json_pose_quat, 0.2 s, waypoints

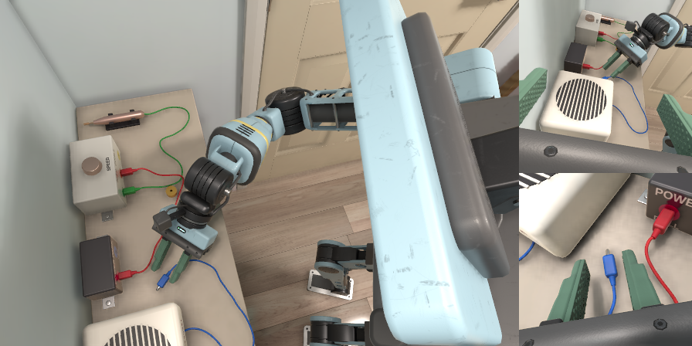R 536 79 46, 30 72 -63, 92 -38 0, 34. L 451 384 306, 37 -85 -38, -92 -40 0, 110. Base. Camera 387 197 784, 0 -45 -90, -99 -15 8
{"right": {"position": [0.536, 0.079, 0.046], "rotation": [0.241, -0.751, -0.501, -0.357], "gripper": 0.034}, "left": {"position": [0.451, 0.384, 0.306], "rotation": [0.304, 0.694, -0.454, 0.468], "gripper": 0.110}, "base": [0.000, 0.000, 0.000]}

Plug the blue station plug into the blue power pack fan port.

{"right": {"position": [0.538, 0.084, 0.035], "rotation": [0.240, -0.751, -0.500, -0.357], "gripper": 0.027}, "left": {"position": [0.451, 0.383, 0.306]}}
